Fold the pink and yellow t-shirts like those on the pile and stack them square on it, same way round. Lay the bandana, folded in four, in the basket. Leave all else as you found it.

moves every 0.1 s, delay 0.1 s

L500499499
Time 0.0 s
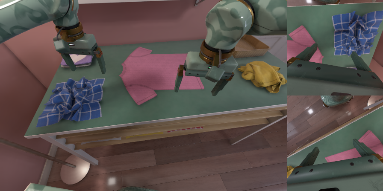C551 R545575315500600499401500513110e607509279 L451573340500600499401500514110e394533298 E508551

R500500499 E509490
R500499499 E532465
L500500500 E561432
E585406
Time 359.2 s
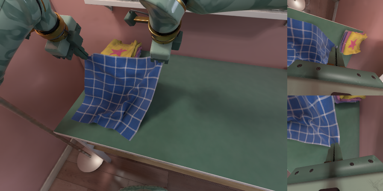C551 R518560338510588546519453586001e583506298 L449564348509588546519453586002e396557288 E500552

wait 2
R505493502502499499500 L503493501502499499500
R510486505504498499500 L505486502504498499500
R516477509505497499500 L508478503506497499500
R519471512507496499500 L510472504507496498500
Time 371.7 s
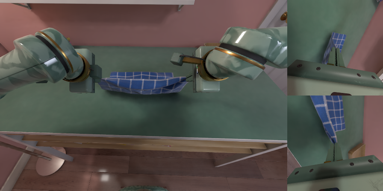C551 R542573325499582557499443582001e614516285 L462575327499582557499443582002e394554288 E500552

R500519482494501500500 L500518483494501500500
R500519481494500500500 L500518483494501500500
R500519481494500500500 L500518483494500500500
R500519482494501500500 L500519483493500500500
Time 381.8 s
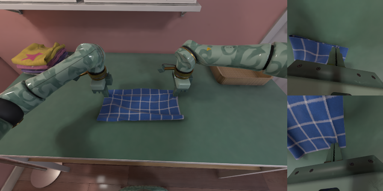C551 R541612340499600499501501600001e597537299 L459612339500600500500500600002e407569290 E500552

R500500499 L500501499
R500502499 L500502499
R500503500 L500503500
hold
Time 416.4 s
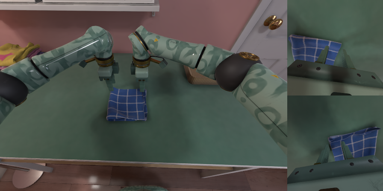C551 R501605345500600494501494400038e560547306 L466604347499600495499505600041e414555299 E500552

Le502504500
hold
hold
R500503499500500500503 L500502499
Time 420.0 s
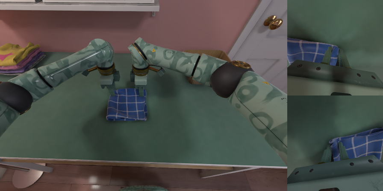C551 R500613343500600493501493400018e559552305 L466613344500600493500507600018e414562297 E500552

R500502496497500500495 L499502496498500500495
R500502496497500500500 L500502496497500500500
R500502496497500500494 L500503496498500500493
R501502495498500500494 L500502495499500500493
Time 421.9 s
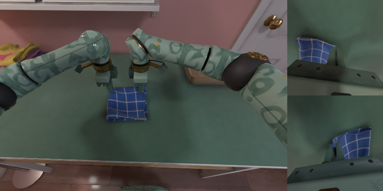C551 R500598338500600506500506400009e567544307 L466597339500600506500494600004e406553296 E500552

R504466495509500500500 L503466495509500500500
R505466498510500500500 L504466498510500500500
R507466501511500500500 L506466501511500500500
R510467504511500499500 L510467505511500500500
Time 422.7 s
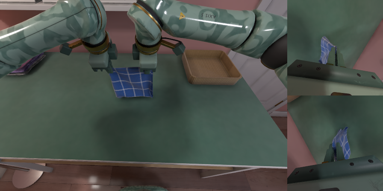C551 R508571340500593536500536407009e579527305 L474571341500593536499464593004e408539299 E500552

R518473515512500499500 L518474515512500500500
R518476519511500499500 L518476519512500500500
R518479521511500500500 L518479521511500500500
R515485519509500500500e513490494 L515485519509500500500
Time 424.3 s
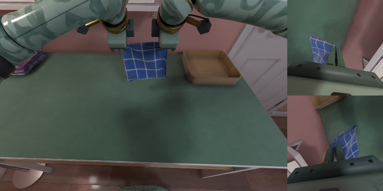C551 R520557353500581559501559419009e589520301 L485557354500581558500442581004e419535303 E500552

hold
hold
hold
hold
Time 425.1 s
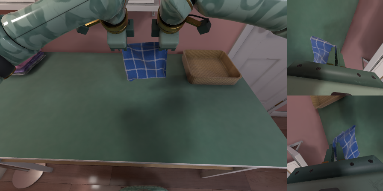C551 R520557353500581559501559419009e589520301 L485557354500581558500442581004e419535303 E500552

B502486500
B502475500
B503465500
B505456500
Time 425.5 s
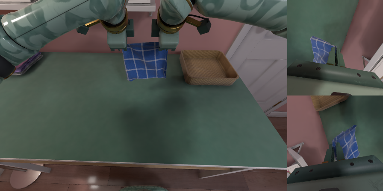C551 R520557353501581559501559419009e591520301 L485557354500581558500442581004e422535303 E500552

B506448500
B506442501
R502500499 B506438501
B507435500
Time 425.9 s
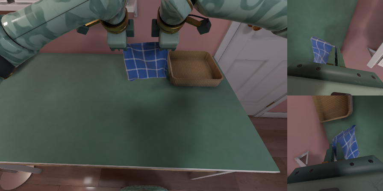C551 R520557353500581558501558419009e592520301 L485557354500581558500442581004e423535303 E500552

B507433500
B507434500
B507437500
B506442500
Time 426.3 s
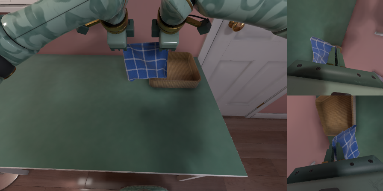C551 R520557353500581559500559419009e592520301 L485557354500581558500442581004e422535303 E500552

B505448500
B505455500
B504464500
B503473500
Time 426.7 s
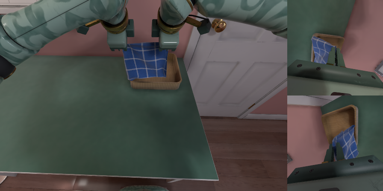C551 R520557353500581559500559419009e590520301 L485557354500581558500442581004e420535303 E500552

B502484500
hold
hold
hold
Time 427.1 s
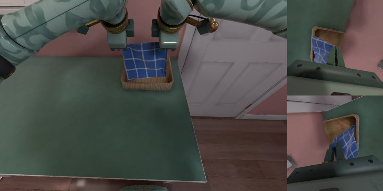C551 R520557353500581559501559419009e588520301 L485557354500581558500442581004e419535303 E500552

hold
hold
hold
hold
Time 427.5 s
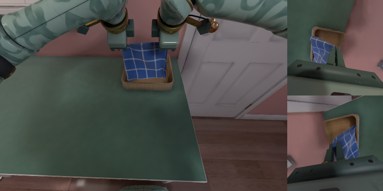C551 R520557353500581559501559419009e589520301 L485557354500581558500442581004e419535303 E500552

hold
hold
hold
hold
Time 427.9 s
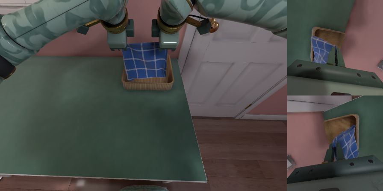C551 R520557353500581559501559419009e589520301 L485557354500581558500442581004e419535303 E500552

hold
hold
hold
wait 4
R500499506501500500500 L500499506501500500500
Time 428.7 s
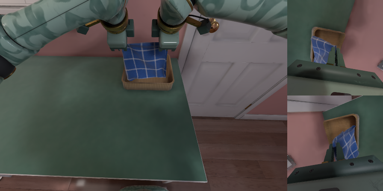C551 R520557353500581559501559419009e589520301 L485557354500581558500442581004e419535303 E500552

R501500513502500500500 L501499513502500500500
R502501522503500500500 L502501522503500500500
R503501528504500500500 L502501528504500500500
R502502530504500500500e494501502 L502502530505500500500
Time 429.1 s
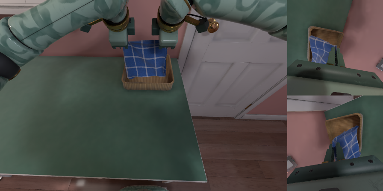C551 R520557362501579561500561421009e587522302 L486557363500579561500439579004e423538304 E500552

R502502530505500500500e494500502 L502502530505500500500
R502502530505500501500e493504503 L501503530505500500500
R502504531505499501500 L502504530505500500500
R502505531505499500500 L502504530505500500500
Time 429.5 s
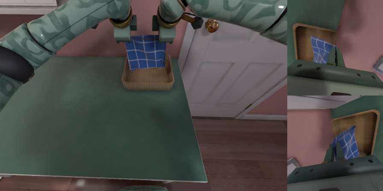C551 R521559374500576565500565424009e584524303 L487559375500576565500435576004e428541305 E500552

R503506529505500500500 L501505530505500500500
R502507529505500500500e490505503 L501507529505500500500
R502508529505500500500e488503503 L501509529505500500500
R502509528504500500500 L502510528505500500500
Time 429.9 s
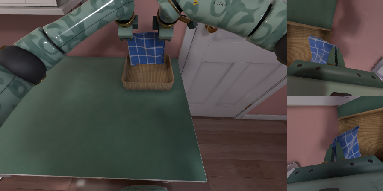C551 R522562387500572570501570428009e579527305 L488562387500572569500431572004e434543306 E500552

R502511528504500500500 L502511527505500500500
R502514527504500500500 L501513527505500500500
R502513525505500501500 L501514526504500500500
R502511520504500500500 L501512520504500500500
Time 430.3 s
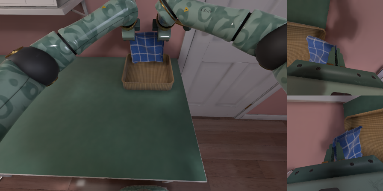C551 R523568399500568573500573432009e572533306 L488568400499568573500427568004e442544306 E500552

R501508514503500500500 L500508513
R500503507 L499503507
L500500502
L500499499501500500500
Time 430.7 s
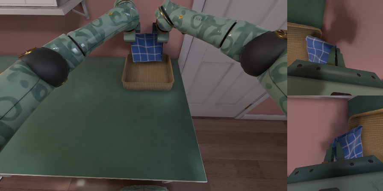C551 R523571404500566575500575434009e569535307 L489571405499566575500425566004e445544306 E500552

hold
hold
hold
hold
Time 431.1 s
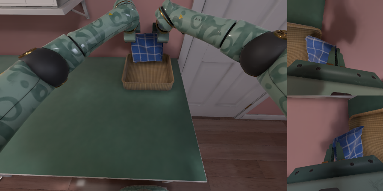C551 R523571404500566575500575434009e569535307 L489571405500566576500424566004e445544306 E500552

R500502502 L500502503
R500507504 L499506505
R500512503e497503500 L499512503
R500514498e501501501 L500515498
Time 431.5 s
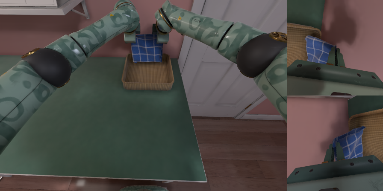C551 R523575406500566575500575434009e568536307 L489575406500566575500425566004e446545306 E500552

R501511489499500499500e509499500 L499512490499500500500
R501507481497500499500e514497499 L499507482498500500500
R501506478496500500500e516496498 L500506478497500500500
R500506478496500500500 L500506478496500500500
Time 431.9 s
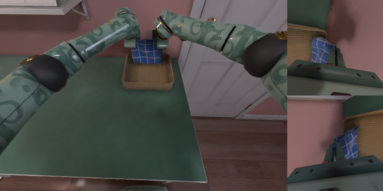C551 R523578399500568573500573432009e573535306 L489578400500567574500426567004e441549306 E500552

R501508479496500500500 L500508478495500500500
R501509479495500500500 L499509479495500500500
R500510479495500500500 L499510479495500500500
R500511479495500500500 L500511479495500500500
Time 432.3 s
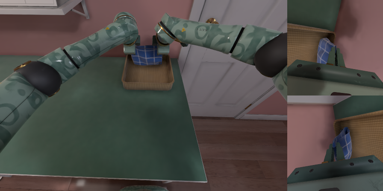C551 R523582390500572569500569428009e578535306 L489582391500572569500431572004e435553305 E500552

R500513480495500500500 L500512481495500500500
R501514482495500500500 L500514482495500500500
R501515483496500500500 L500515482495500500500
R500515483496500500500 L499515483495499500500e494505498
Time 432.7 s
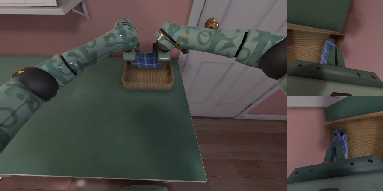C551 R523589382500577564500564423009e582536305 L489589382500577563500437577004e432557303 E500552

R500516484495500500500 L500516484495500500500e495504498
R500516484494500500500 L500516484495500501500
R500517485494500500500 L499517485494500501500
R500517486494500499500 L500518486494500500500
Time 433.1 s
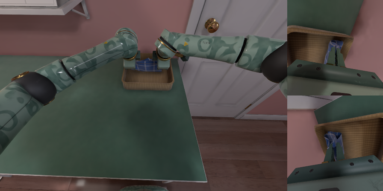C551 R523596376500582558500558418009e583539305 L489596377500581558500442581004e430559302 E500552

R500514489495500499500 L500515489495500500500
R500510492496500500500 L500510492496500500500
R501505496 L500505496
hold
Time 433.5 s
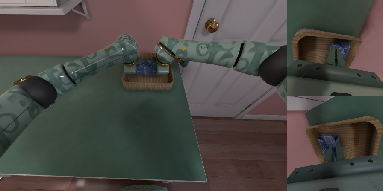C551 R523601373500585553501553415009e583541304 L489601373500585553500447585004e430561302 E500552

hold
R500499499
hold
R500500499 L499499498
R500501497499500500500 L500501496499499500500
R500502495 L500502495498499500500
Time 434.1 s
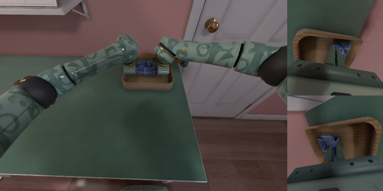C551 R523601372500585552501552415009e583541304 L489601373500585553500447585004e430561301 E500552

R500502494499500500500 L500502494498500500500
R500502494498500500500 L499502494498500500500
R500502494498500500500 L499502494498500500500
R500502494498500500500 L500502494498500500500
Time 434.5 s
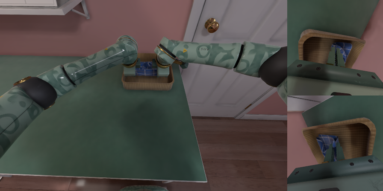C551 R523602370500586550501550414009e584541304 L488602370500586550499450586004e429562301 E500552

R501503494498500500500 L500503494498500500500
R501503494498501500500 L500503494498500500500
R500503494498501500500 L500503494498500500500
R500503494498500500500 L500503494498500500500
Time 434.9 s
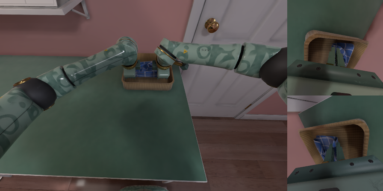C551 R523604368500588548500548412009e584542304 L489603368500588548499452588004e429562301 E500552

R500503494498499500500 L500503494498500500500
R500503495498500500500 L500503494497500500500
R500503495497500500500 L500503494497500500500
R500503494497500500500 L500503494497499500500
